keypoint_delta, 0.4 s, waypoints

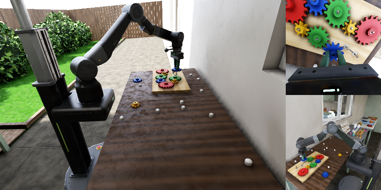R 231 396 1191, -1 100 0, -36 -1 93, 25. Base. Camera 490, -4 46 89, 100 8 0

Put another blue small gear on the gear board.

R501501503491500524508501477 B500500500
